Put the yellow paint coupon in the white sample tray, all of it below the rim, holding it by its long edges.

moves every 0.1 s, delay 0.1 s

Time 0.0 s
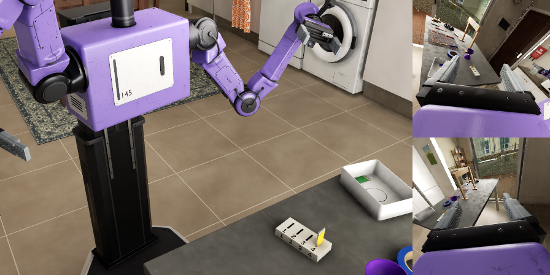C532 R416606397583507444444503417094e415542467 L585606544503507400406466495094e535669584

hold
L502505492501500500500
L507513478502500500500
L512522462504501501500
L517529450507501501500
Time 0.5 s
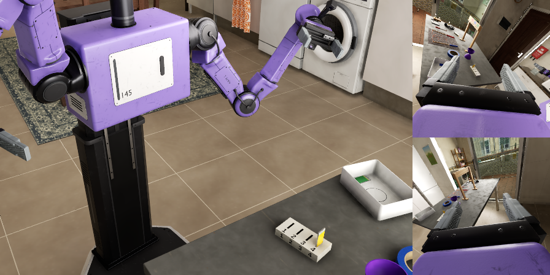C532 R417606397583507445444503417094e415542467 L585607542503508400406466495094e535670583

L518533443510502502500
L519535440512502502500
L520536439513502502500
L520535439514502502500
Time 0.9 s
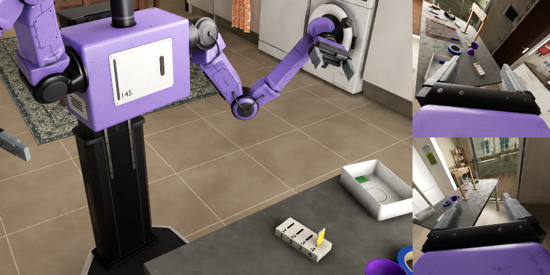C532 R417606397583507444444503417094e415542467 L592619522500519402407464493094e535670579

L520535441515502502500e512490461
L519532444515502503500e507487433
L517530445515503503500e502481415
L517528442517503503500e500472414
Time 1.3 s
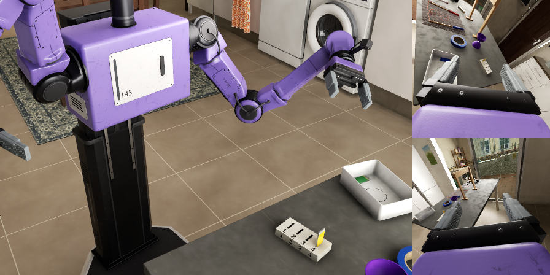C532 R417606397583507444444503417094e415542467 L599630503497534406408463490094e538667568

L517528439519504503500e501463423
L518529438520504504500e503457434
L518529438521504504500e506453446
L518529438522504504500e510447455
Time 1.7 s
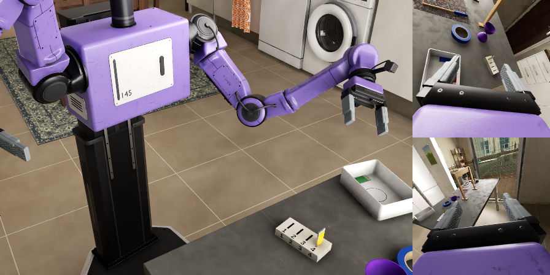C532 R416606397583507444444503417094e415542467 L604639486491550414409462487094e539657543

L518527441522504503500e512440461
L516523448520503502500e513438469
L512517459517503501500e512442479
L506510474e508461488
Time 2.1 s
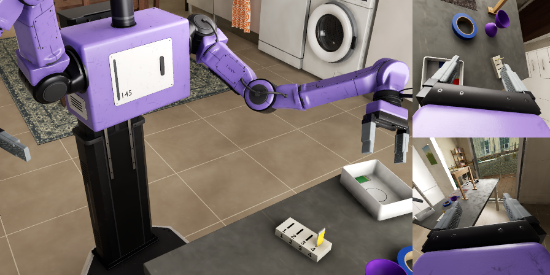C532 R417606397583507444444503417094e415542467 L611648467484568428410460482094e543638529

hold
hold
hold
hold
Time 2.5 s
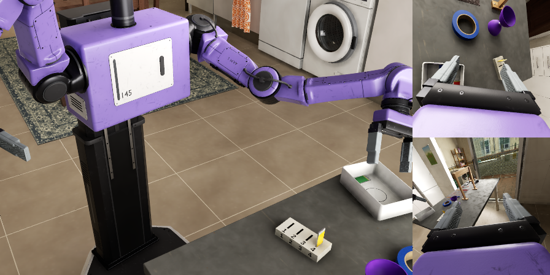C532 R416606397583507444444503417094e415542467 L612651460483574435410462480094e545628526

hold
Le497496496
Le495490491
L500499500e492482486
Le490479485
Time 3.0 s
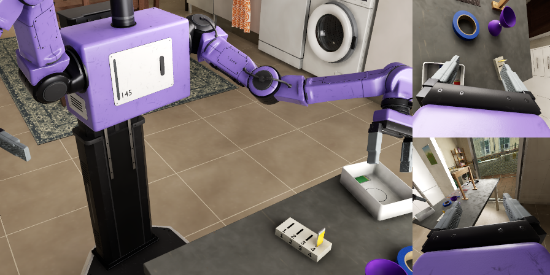C532 R417606397583507444444503417094e415542466 L612651460483574435410462480094e545627525

Le492476486
Le492475488
Le493473490
Le494472492
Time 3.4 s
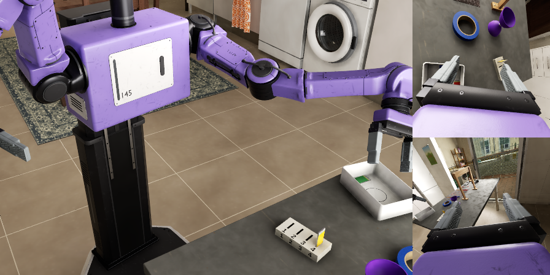C532 R416606397583507444444503417094e415542467 L612650460483574435410462480094e542620521

Le496470494
Re500500500 Le498471496
Re500500499 L500499500e499471499
L500499501e500471502
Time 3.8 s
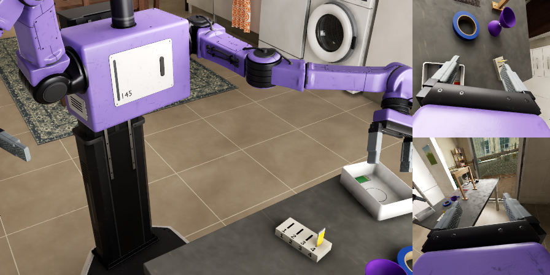C532 R416606397583507444444503417094e415543467 L612651460483574435410462480094e540611518

Le503469505
Le504470507
L500499500501500500500e506471510
Le507475511
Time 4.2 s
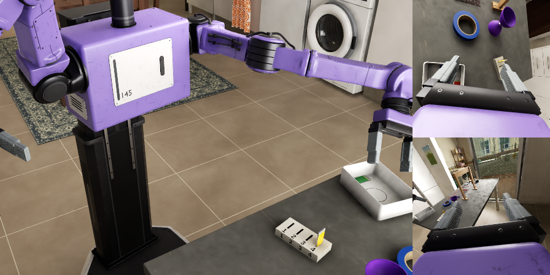C532 R416606397583507444444503417094e415542466 L612651461483574435410462480094e541601519

Le508475514
Le509477515
Le511479517
Le511481519
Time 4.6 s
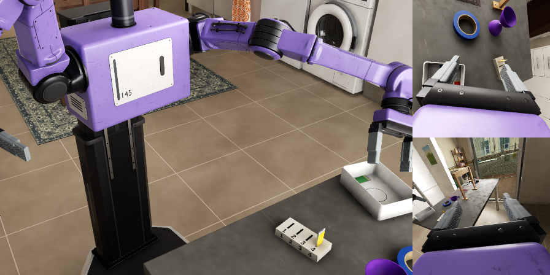C532 R416606397583507444444503417094e415542466 L612651460483574435410462480094e544593524

hold
Le506492510
hold
hold
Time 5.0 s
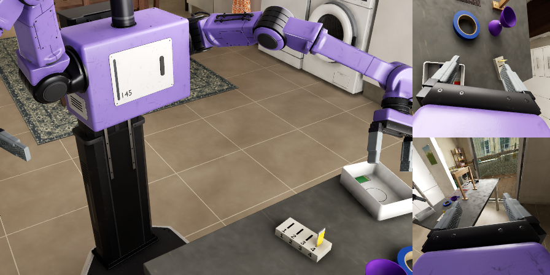C532 R417606397583507444444503417094e415542466 L612651460483574435410462480094e547588528

hold
L500500500
hold
L494501497500498498495
L485503493502495496500
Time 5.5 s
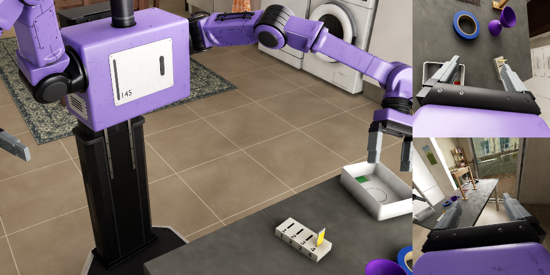C532 R417606397583507444444503417094e415542466 L612650460483574435410462480094e547587529

L473505488503491492489
L462507484504487489500
L456511482504484487486e442460481
L453515482503483486500e447462490
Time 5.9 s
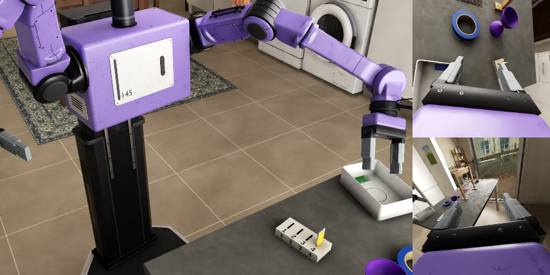C532 R417606397583507444444503417094e415542466 L605652457494576436409469472078e537579524

L453518482502482486489e458466499
L452521482501483486500e470471505
L460519486500486489500e489478512
L474512492501491493500e509484518
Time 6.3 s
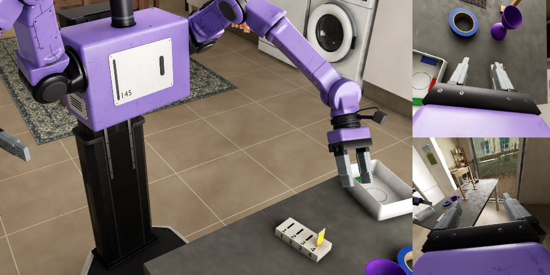C532 R416606397583507444444503417094e415542466 L590657450518577438413483453053e522567522

Le522490521
L498501500e526494521
Le524498518
L494505497499498498495
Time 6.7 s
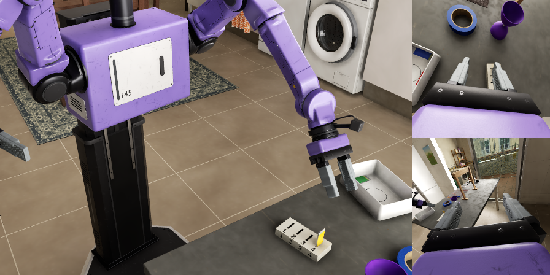C532 R416606397583507445444503417094e415542466 L583660448528576441416489446053e526563528

L479514492498494494500e539510523
L465521486497489490500e543521518
L458524482495487487500
L459523481494488486500
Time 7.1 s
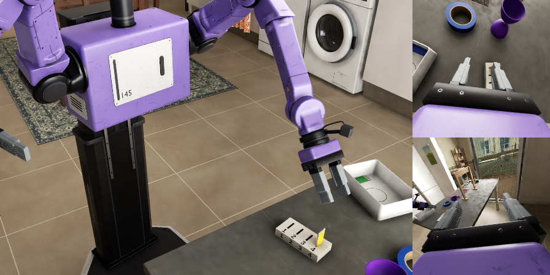C532 R416606397583507444444503417094e415542466 L578665446535574442419493442048e537565534

L464521484494491488500
L472517488495494491500
L484510493
hold
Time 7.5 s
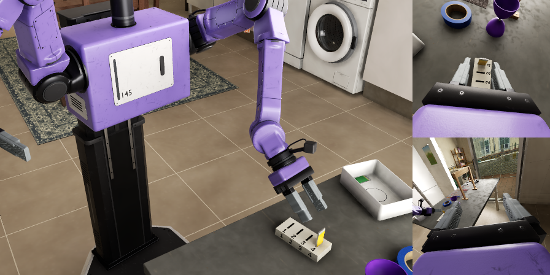C532 R416606397583507444444503417094e415542466 L566672441551564443426500433048e540574529

hold
hold
hold
L506508495
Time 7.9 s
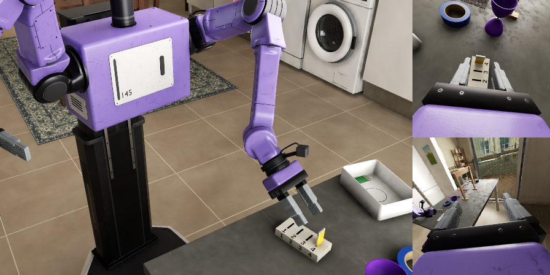C532 R417606397583507444444503417094e415542466 L564673440553562443427500432048e539576527

L512516491500499500496
L515522488
L513521488500500500494
L509517491
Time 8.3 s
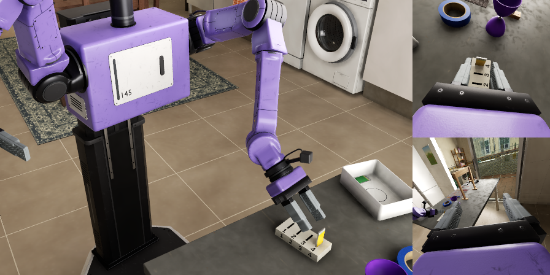C532 R416606397583507444444503417094e415542466 L567677438553562443427500432044e539580525

L506511494
hold
L501502499
hold
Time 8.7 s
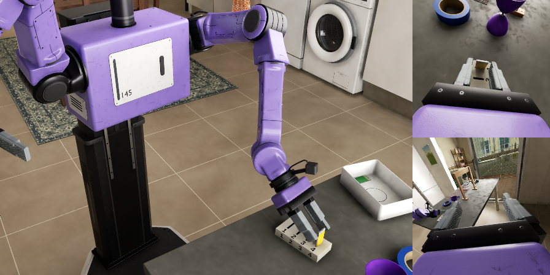C532 R416606397583507444444503417094e415542466 L569681435553562443427500432038e540585523

L500501500500500500462
hold
hold
hold
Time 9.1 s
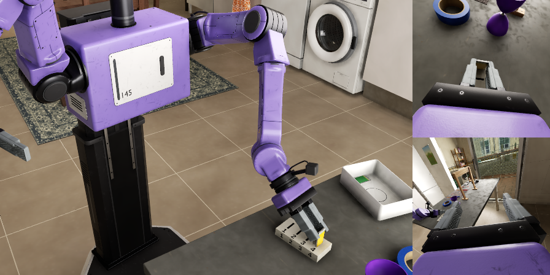C532 R416606397583507444444503417094e415542466 L570682435553562443427500432024e540585523

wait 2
L500496500
L500491500
L500483500e500488506
L501477501500499501500
L504473506498497504500
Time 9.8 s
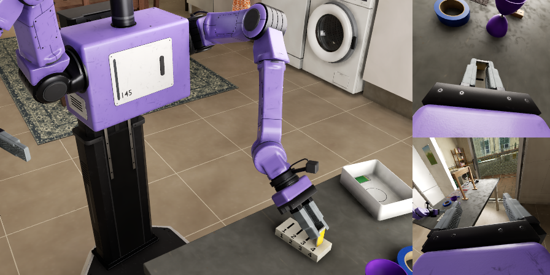C532 R417606397583507444444503417094e415542466 L569680435553563443427500432024e539583523

L509473512496493509500
L515478521492487517500
L520485527489480525500
L523491531486473532500e527491538
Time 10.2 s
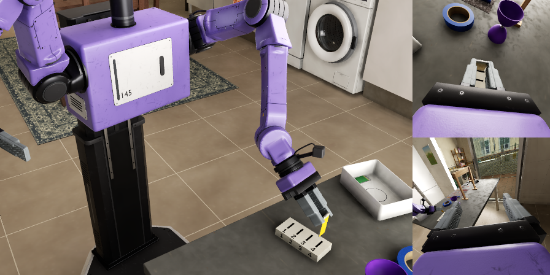C532 R416606397583507444444503417094e415542466 L572671438552565444432491427024e541576529

L524495532485469536500
L525497531484465537500
L525498531485463537500
L526499531485462536500
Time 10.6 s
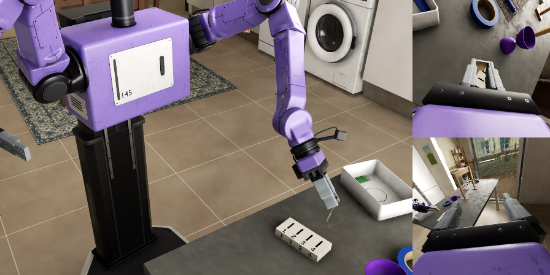C532 R417606397583507445444503417094e415542466 L580668448543574448468458415024e550574541

L527500531486461534500e519505534
L529500531486460533500e519509534
L530501532487459532500e518510533
L531501532488458531500e515510531
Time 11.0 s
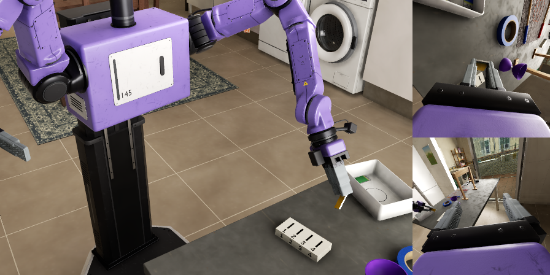C532 R416606397583507445444503417094e415542466 L588668459534581452526443423024e556575552

L532502533488457530500e513510529
L532503533488457528500e511510527
L533503534488456527500
L533503534488456526500
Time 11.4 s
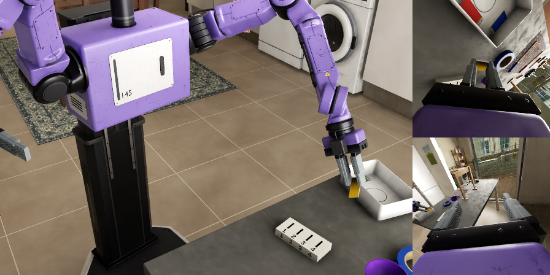C532 R416606397583507445444503417094e415542466 L599669469527585455576452456024e561578562

L533504535489455526500
L533505535489455525500
L531505534489456524500
L527505530490461520500
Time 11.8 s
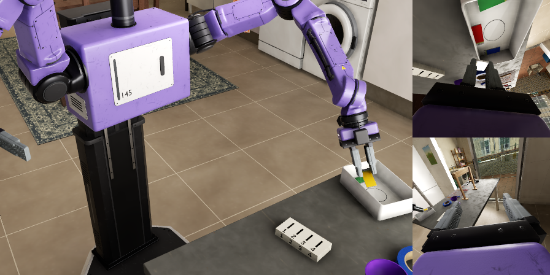C532 R417606397583507444444503417094e415542466 L610670481524587456597476507024e563581569

L522504524491468516500e503506513
L513503515494480510500
hold
hold
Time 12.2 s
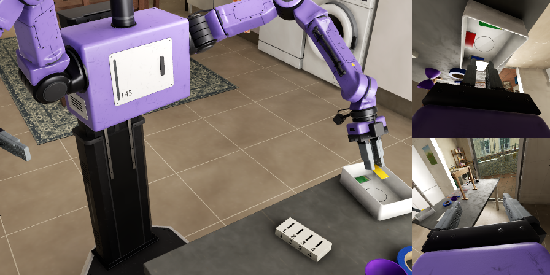C532 R417606397583507444444503417094e415542466 L618672489524587457589499546024e564582574

hold
hold
L505517499
L509534498
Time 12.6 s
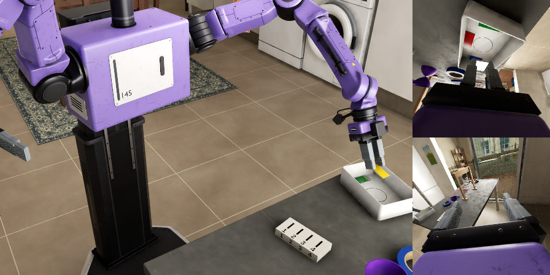C532 R416606397583507444444503417094e415542467 L618672490524587456588500548024e564583574

L510544497
L507541496
L504530496
L501521497
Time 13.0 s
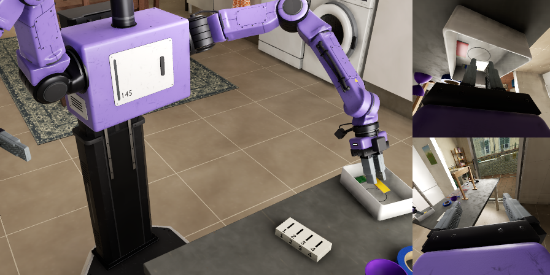C532 R417606397583507444444503417094e415542467 L621685489523587457588500548024e566590570

L501512498
L500508499
L501504499
hold
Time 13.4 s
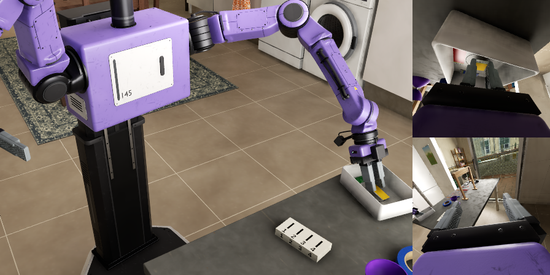C532 R416606397583507444444503417094e415542467 L621689488524587456588500548024e567594567

L500501500
hold
hold
L500500500500500500511
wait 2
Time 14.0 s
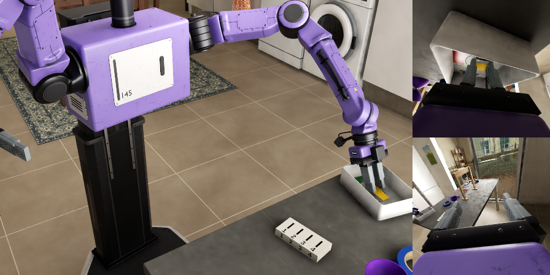C532 R416606397583507444444503417094e415542467 L621690488524587456588500548026e567594567

hold
L499493501
L498480503
L497462506
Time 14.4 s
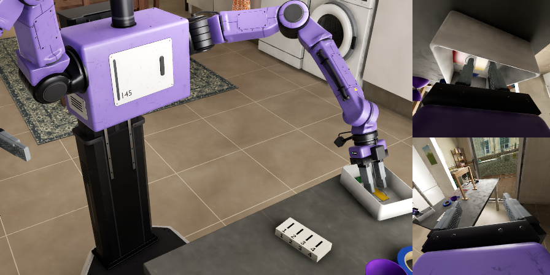C532 R417606397583507444444503417094e415542467 L621690488524587456588500548035e567594567

L496445508e493469523
L495435510500499500535e491466528
L494430511
L495441509
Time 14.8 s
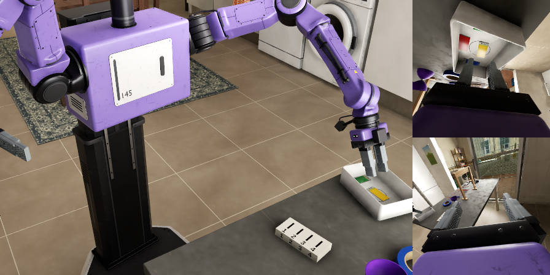C532 R417606397583507444444503417094e415542467 L620675490524587456588500548035e565585574

L496463506
hold
L500496501
L501499500
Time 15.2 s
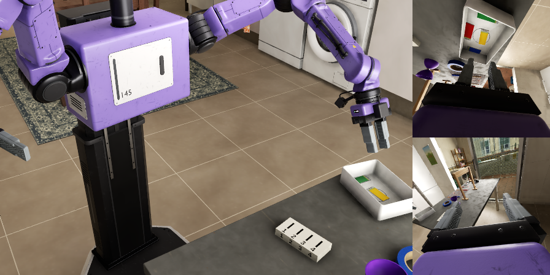C532 R416606397583507444444503417094e415542466 L618660493524587456587500549037e562578580

hold
hold
hold
hold
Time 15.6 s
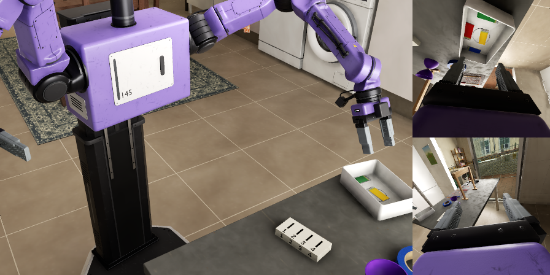C532 R417606397583507444444503417094e415542466 L619659493524587457587500549070e562578580

hold
hold
hold
hold
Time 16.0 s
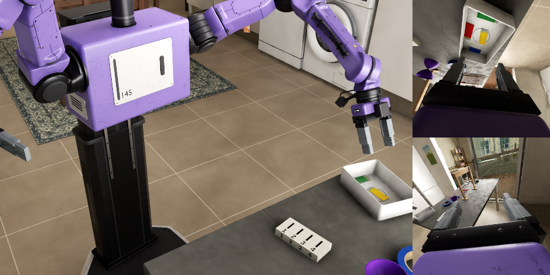C532 R417606397583507444444503417094e415542466 L619659493524587457587500549070e562578580

hold
hold
hold
hold
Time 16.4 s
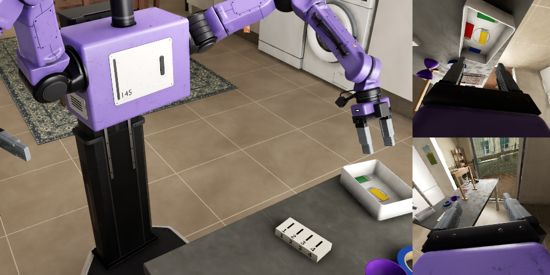C532 R417606397583507444444503417094e415542466 L619659493524587457587500549070e562578580

done
